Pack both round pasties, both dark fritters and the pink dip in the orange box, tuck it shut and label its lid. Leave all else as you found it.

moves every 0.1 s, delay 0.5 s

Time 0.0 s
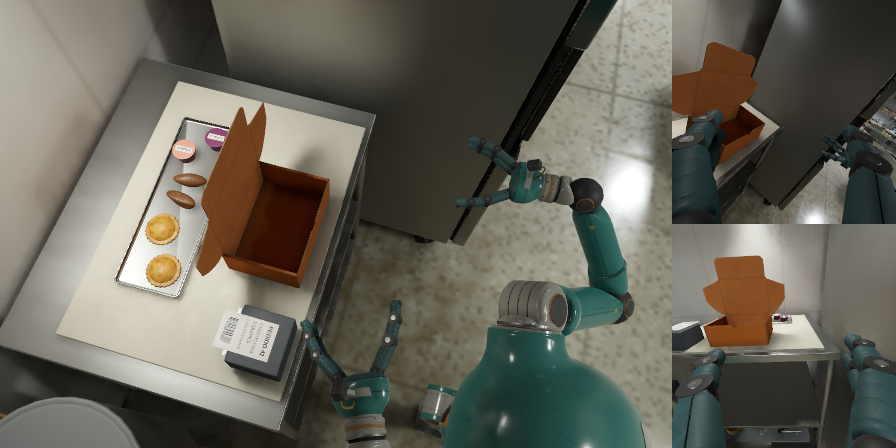C567 R574758387404507527527500596126t500425646i512574647m488574647e660808328 L508715297489506599590459512126t500575645i512426647m488426647e481775217

hold
R500498500 L500498500e499496496
R500492500e498496502 L501492500e498486489
R501485500e497491503 L502485499500500501500e498477484
R501479500500500501500e498486504 L502478499e500471483
R501475499e500482506 L501474500e501467485
R501473499e501480507 L501472500500500500500e502467487
R501475500501500500500e501480506 L501474500e504470488
R500478500e500482504 L501477499500500501500e505474488
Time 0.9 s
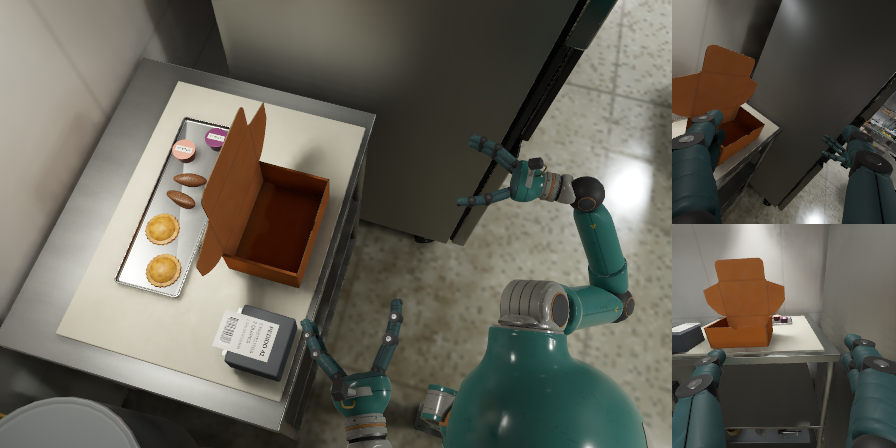C567 R574756387404506527527500596126t500425646i512574647m488574647e660807329 L509713297489506599590459512126t500575645i512426647m488426647e481772214

R500479500500500501500e499484503 L501480499e507476489
R501478500e500483504 L501478500e508475488
R501478500e500482505 L501477500e509474487
R500479500e500483505 L501479500e511476487
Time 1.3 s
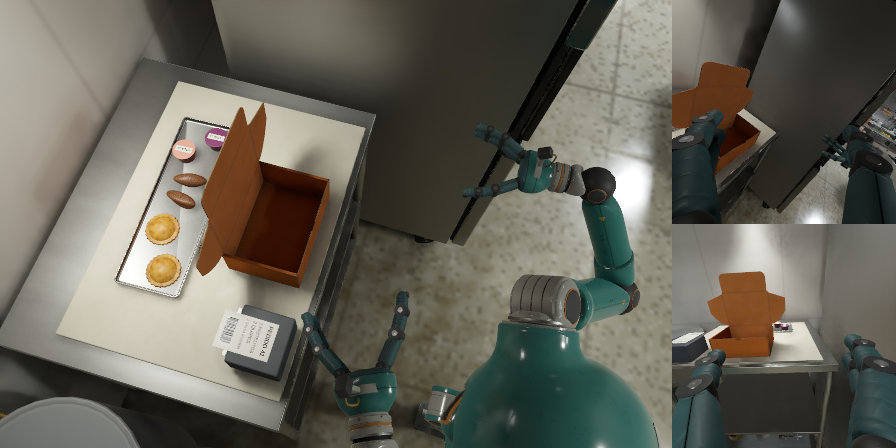C567 R575744387404505527527500596126t500425646i512574647m488574647e660799332 L510701297489506599591460512126t500575645i512426647m488426647e481757208

R500479500e501483507 L501480500e513477486
R500480500e502483507 L499481500e514477484
R499485500500500499500e501485507 L496487501500500499500e516482483
R498492501500500498500e500490505 L495495501500500498500e517489483
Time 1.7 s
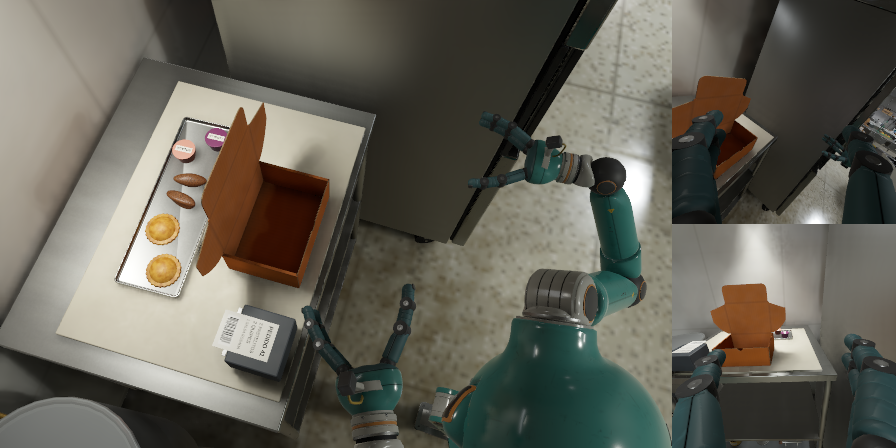C567 R575734387404504527527500596126t500425646i512574647m488574647e660791334 L510690297489505599591461512126t500575645i512426647m488426647e484745203

R497499501499500498500 L494501501e510496489
R498502500499500498500 L496504501499500499500e503501496
Le498502501
hold
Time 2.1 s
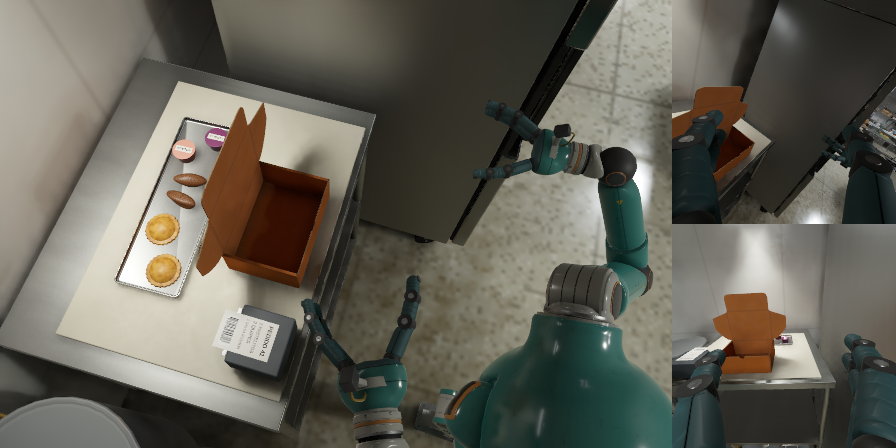C567 R575725387404504527527500596126t500425646i512574647m488574647e660784337 L510681297489506599591460512126t500575645i512426647m488426647e489734197

L501498500
R502499500
R510499498
R520499495
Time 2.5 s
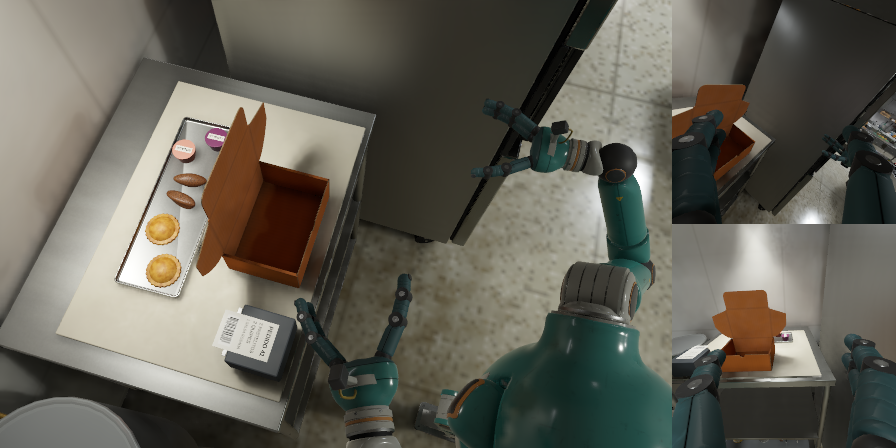C567 R574725387404507526526500596126t500425646i512574647m488574647e660781338 L508682298489507599590458512126t500575645i512426647m488426647e494733192

R534499491
R544500489
R549500488
R550500487
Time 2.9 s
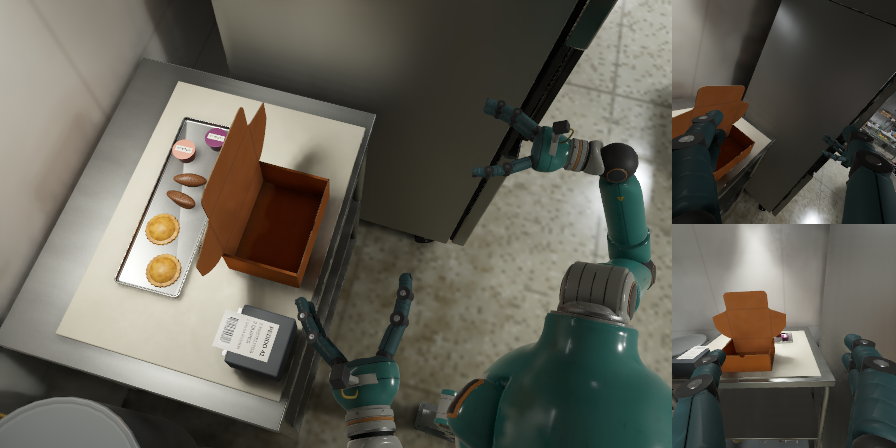C567 R575725387404507526526500596126t500425646i512574647m488574647e660781338 L508682298489507599590459512126t500575645i512426647m488426647e493732192

R550500488
R550500488
R549500488
R547500488
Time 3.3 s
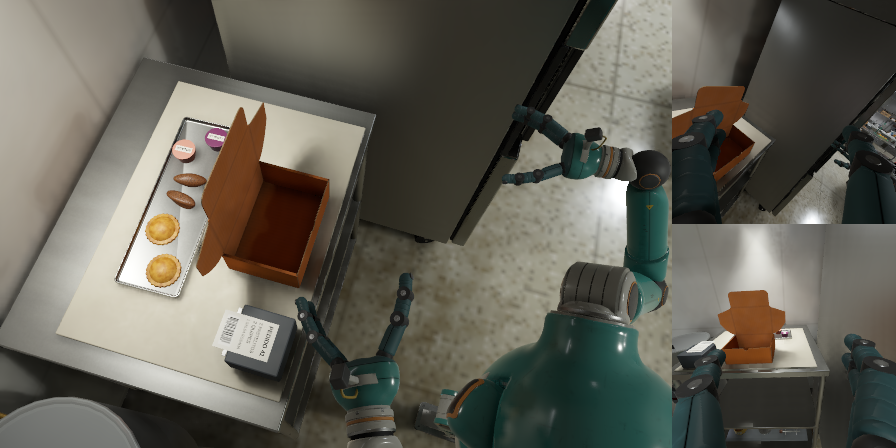C567 R591725382404507527527500596126t500425646i512574647m488574647e665781329 L508682298489507599590459512126t500575645i512426647m488426647e493732192

R537500491
R526500494
R513500497
hold
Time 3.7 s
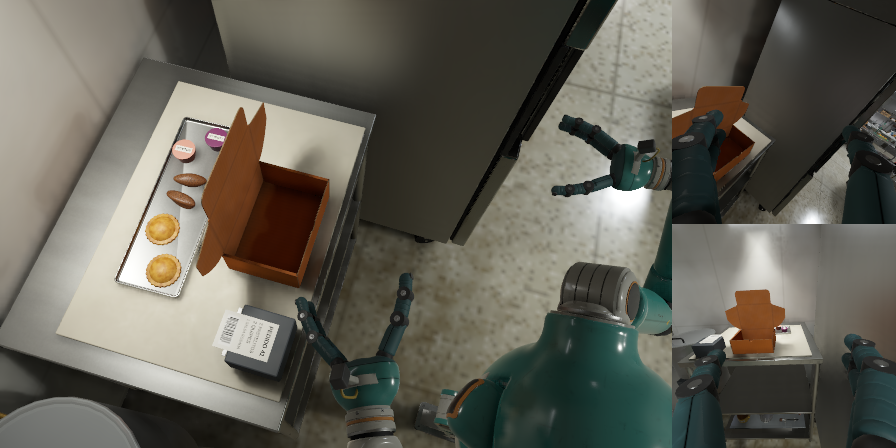C567 R613725377404507527527500596126t500425646i512574647m488574647e669780316 L508682298489507599590459512126t500575645i512426647m488426647e493732192

hold
hold
hold
B502499498
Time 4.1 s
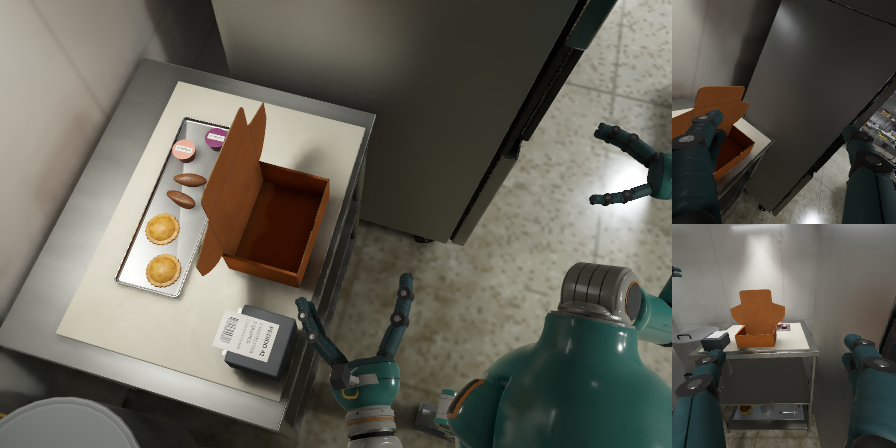C567 R627725373404507527527500596126t500425646i512574647m488574647e671778310 L508682298489506599590459512126t500575645i512426647m488426647e493732192

B507495493
B513489486
B520482478
R499501503 L499501503 B527477471
B533472465
B536469461
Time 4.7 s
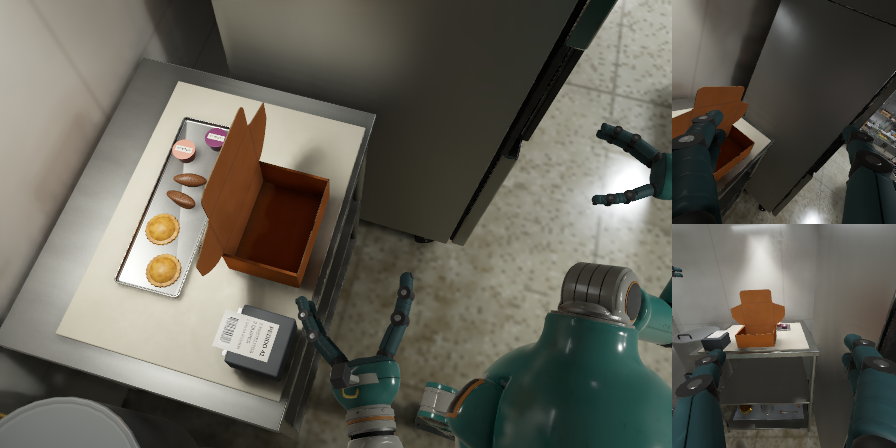C567 R628725373404507527527500596126t500425646i512574647m488574647e671777310 L508681298490506599590459512126t500575645i512426647m488426647e493732193

B539466457
B541464454
B542463453
B542463454
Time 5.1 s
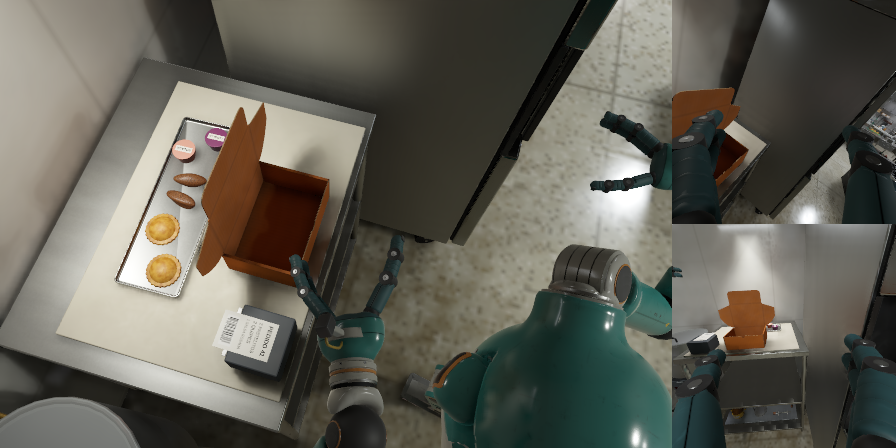C567 R630725381406507534534500594126t500425646i512574647m488574647e669777314 L505682315497506600591459505126t500575645i512426647m488426647e483732208

B541464456
B538467458
B534471462
B529475467
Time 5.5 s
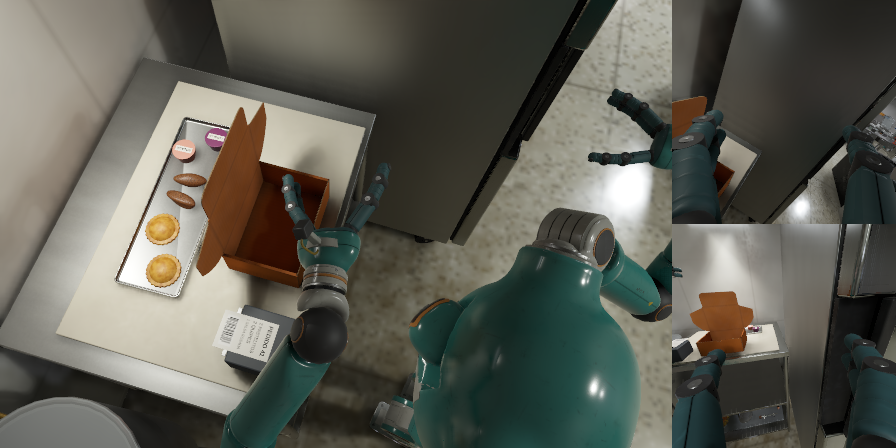C567 R634725395412507546546500589126t500425646i512574647m488574647e664777323 L502682346511506599591459493126t500575645i512426647m488426647e467732242

B524479474
B518485481
B511491488
B505496495
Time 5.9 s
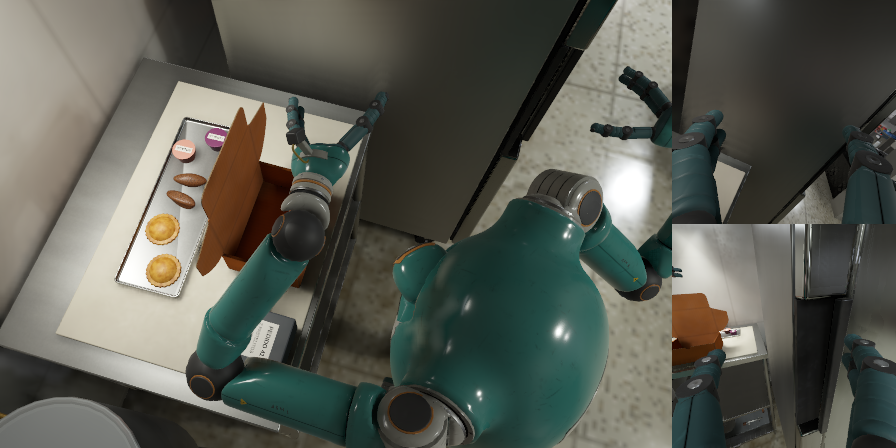C567 R640725409419507558558500582126t500425646i512574647m488574647e661777333 L503682379524507597589459481126t500575645i512426647m488426647e454732280

hold
hold
hold
hold
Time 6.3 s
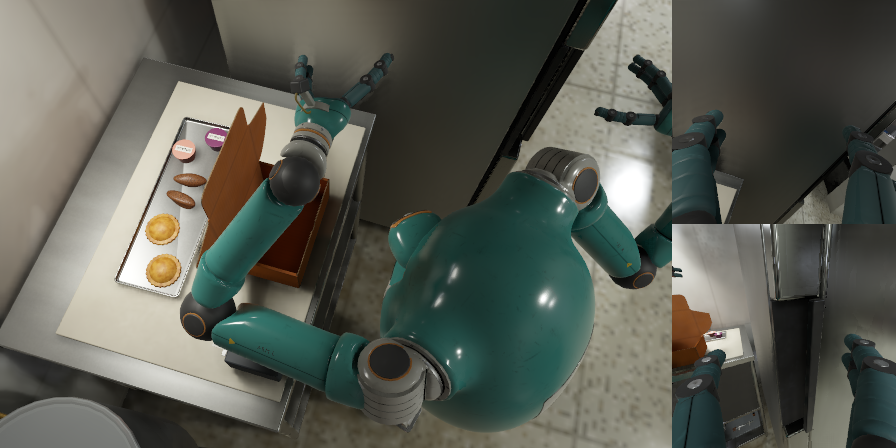C567 R645725416423507563564500577126t500425646i512574647m488574647e660777340 L505682396531507595587459474126t500575645i512426647m488426647e449732304

L493509498495500498500t500496500i500504500m500504500
L486519494490501497500t500488500i500512500m500512500
L480530488485503494500t500488500i500512500m500512500
L476538483481505491500t500490500i500511500m500511500
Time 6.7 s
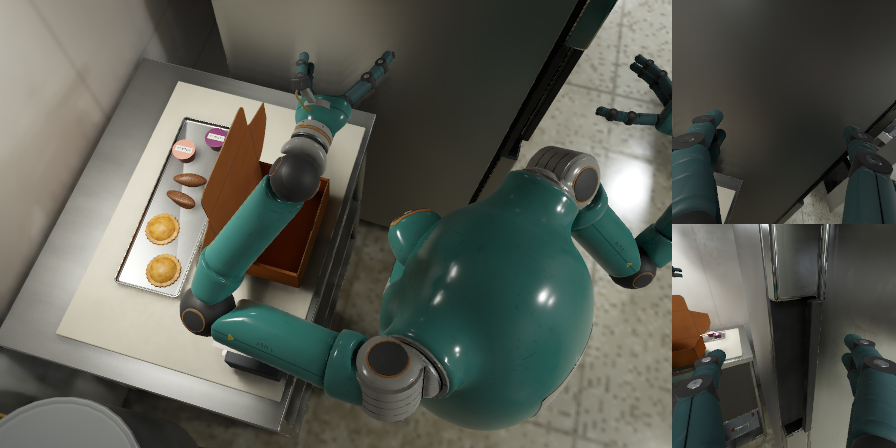C567 R645725416423507564564500577126t500425646i512574647m488574647e659777341 L506682396531506595587459474126t500575645i512426647m488426647e449732307

L478541477480507489500t500493500i500511500m500511500
L482540471480509487500t500494500i500511500m500511500
L486536465481511484500t500495500i500510500m500510500
L489532459482512480500t500494500i500504500m500504500
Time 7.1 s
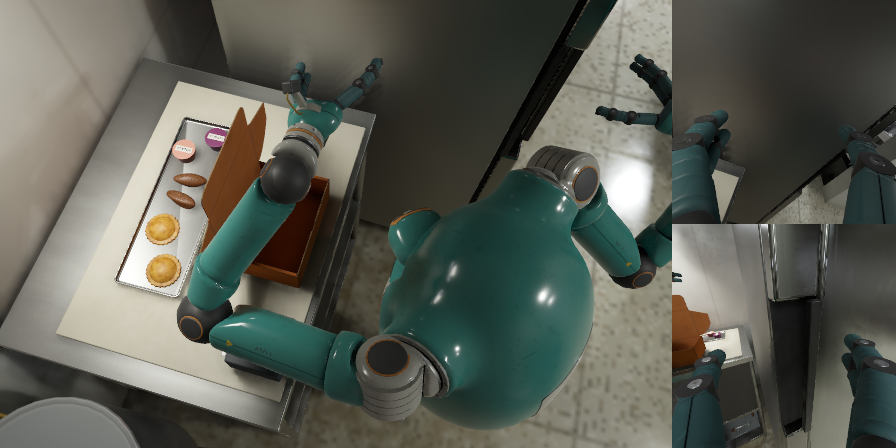C567 R645725416423507564564500577126t500425646i512574647m488574647e659777341 L502688395533515593586453478116t500567646i512434647m488434647e447733304

L492526455483512476500t500493500i500503500m500503500e508532471
L494520453485512472500t500501500i500503500m500503500e512535472
L494513454486510469500t500489500i500513499m500513499e514534471
L493507456487508467500t500497500i500501500m500501500
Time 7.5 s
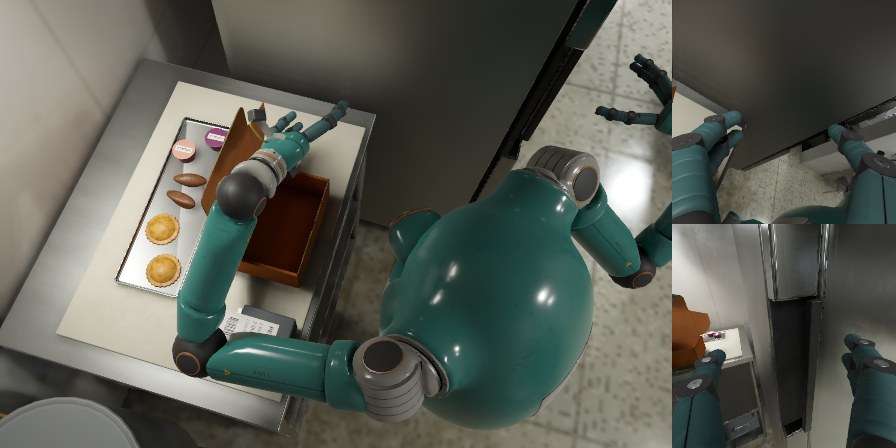C567 R645725416423507564564500577126t500425646i512574647m488574647e659777341 L493706383547534581573433485093t500558646i512447647m488447647e445740291

L492500461488505466500t500493500i500503500m500503500
L490496465488503465500t500501499i500495500m500495500
L487494471488501465500
L484492476488500465500
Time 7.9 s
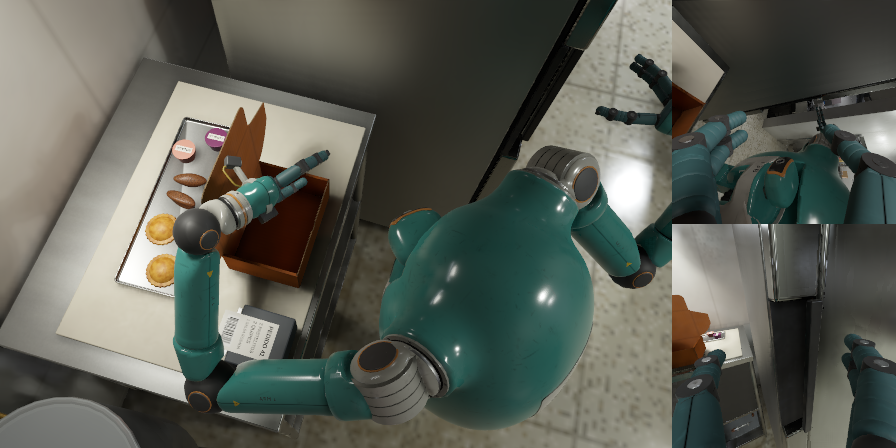C567 R645725416423507564564500577126t500425646i512574647m488574647e659777341 L490716363573528563540408494085t500553646i512452647m488452647e448753277

L481491481488499465500i500498500m500498500
L479492484487499466500
L477493487487499466500
L475494490487498466500
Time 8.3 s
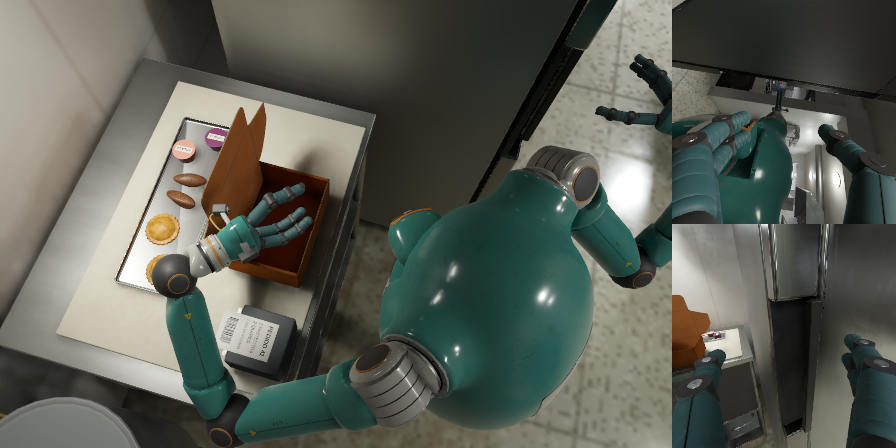C567 R645725416423507564564500577126t500425646i512574647m488574647e659777341 L485715346583497555489401511076t500548646i512455647m488455647e456766264

L473496492487498466500
L472498493487499466500
L471501495487499466500
L470502496488499466500
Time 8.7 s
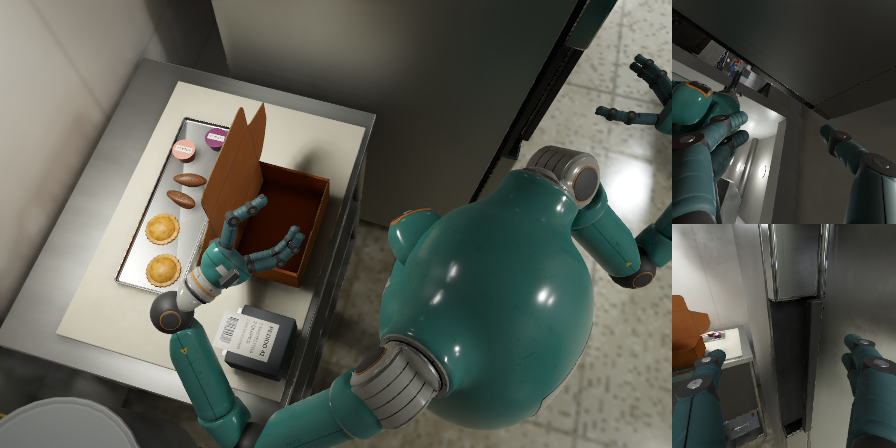C567 R645725416423507564564500577126t500425646i512574647m488574647e659777341 L476711338573467560442424529079t500549645i512452647m488452647e465773252

L469505496489499465500
L469507497489499465500
L469510497490500465500
L471511497492500468500
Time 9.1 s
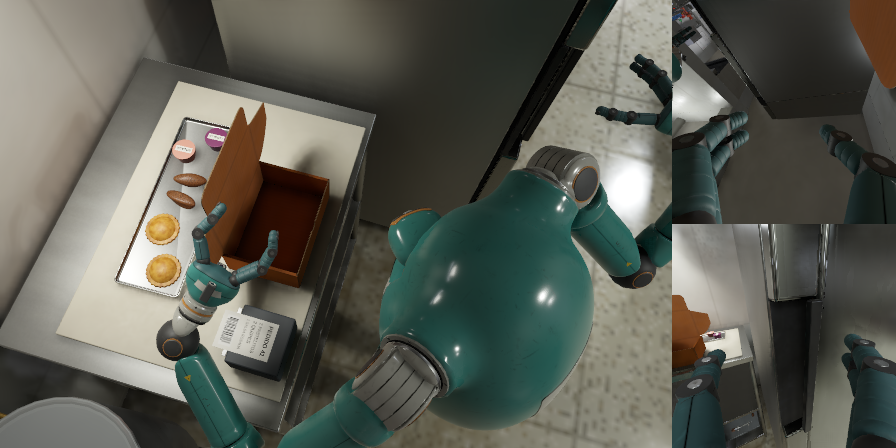C567 R645725416423507564564500577126t500425646i512574647m488574647e659777341 L464709335548448571413470538079t500549645i512452647m488452647e472775241

L482507499495499480500
L495502500498499493500
hold
L500500500
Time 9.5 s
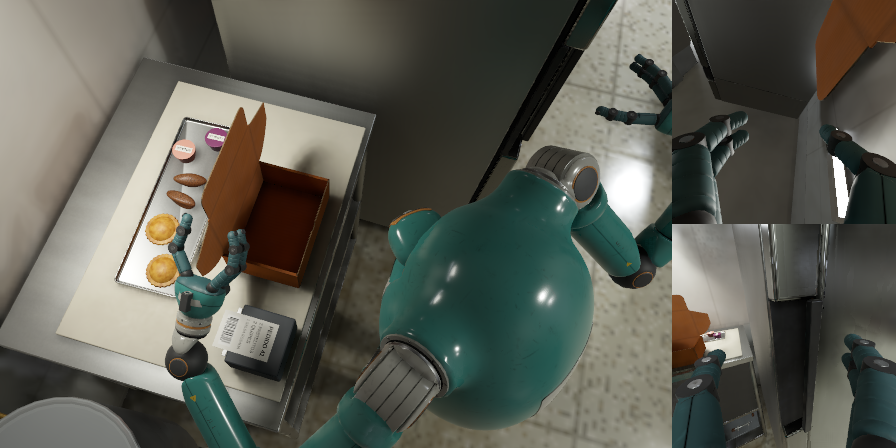C567 R645725416423507564564500577126t500425646i512574647m488574647e659777341 L449711334518444581411525538079t500549645i512452647m488452647e477773230

L498501500500500498500
L488507498497500485500
L477514497495499471500
L473517496494499465500
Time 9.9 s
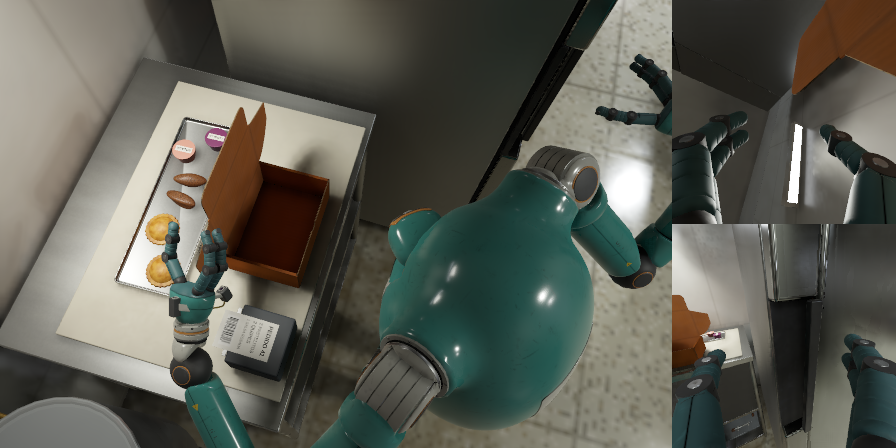C567 R645725416423507564564500577126t500425646i512574647m488574647e659777341 L443714333504446584420549535079t500549645i512452647m488452647e479770225

L473520495495498464500
L475521494496497464500
L477523494497497464500
L480523493498496464500
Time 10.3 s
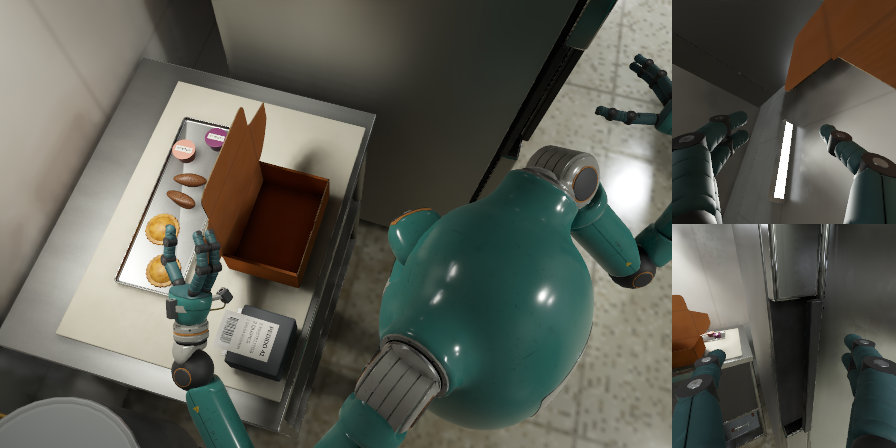C567 R645725416423507564564500577126t500425646i512574647m488574647e659777341 L439716333496449586429562533079t500549645i512452647m488452647e480769223

L482524492499495464500
L485525492500494464500
L488525492500493464500
L491524491500492464500
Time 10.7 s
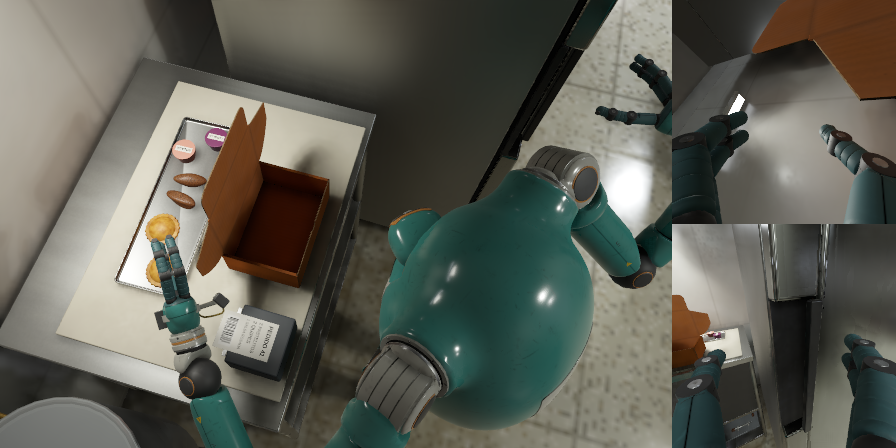C567 R645725416423507564564500577126t500425646i512574647m488574647e659777341 L426726331469466589472592526079t500549645i512452647m488452647e482763217

L494524490500491465500
L498523489501490465500e499500501
L503522489501489465500e497498501
L508521490500489465500
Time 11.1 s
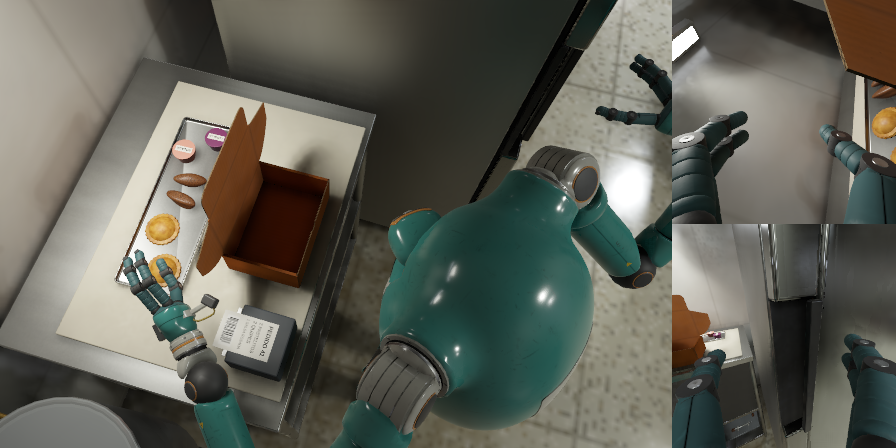C567 R645725416423507564564500577126t500425646i512574647m488574647e659777341 L418737327449490586523594525079t500549645i512452647m488452647e484760214

L513519490499488466500
L521515490497489465500
L529512491495491466500
L540508495492497469500
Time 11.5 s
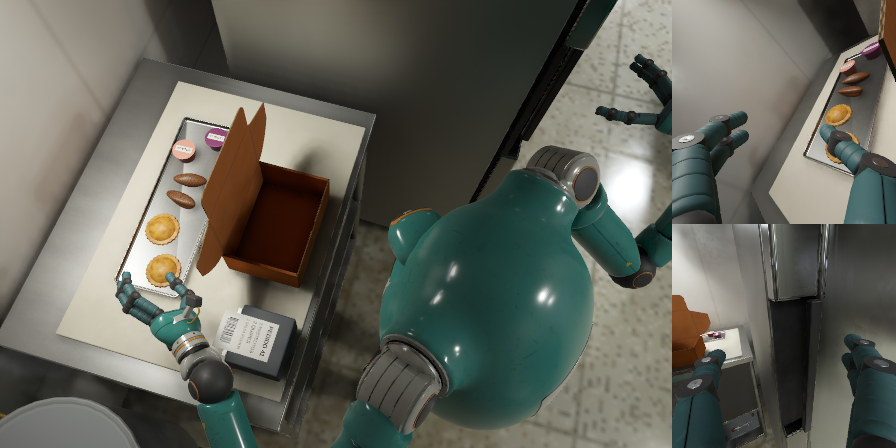C567 R645725416423507564564500577126t500425646i512574647m488574647e659777341 L416748322440520578565569532079t500549645i512452647m488452647e484760213

L547503499491505473500
L550499505492516480500
L549497511495525488500
L547497515500531494500
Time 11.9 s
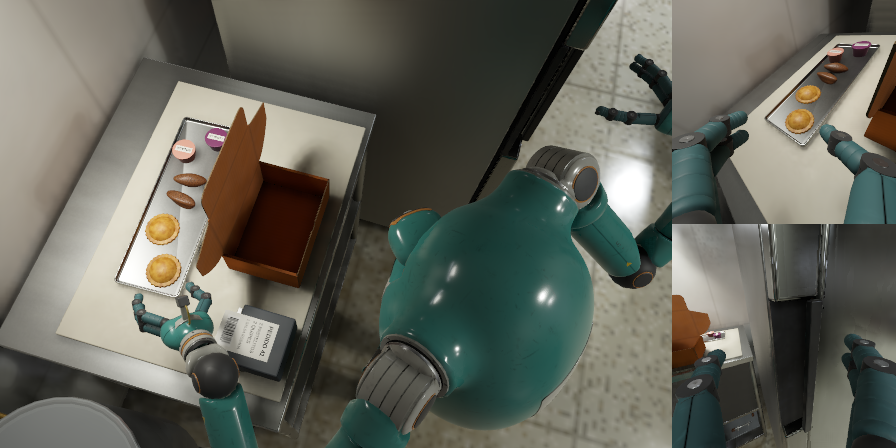C567 R645725416423507564564500577126t500425646i512574647m488574647e659777341 L424756318447552567585530544079t500549645i512452647m488452647e480757214

L543497518505533497500
L533498516507528499500
L520499511507519500500
L510499506505510501500
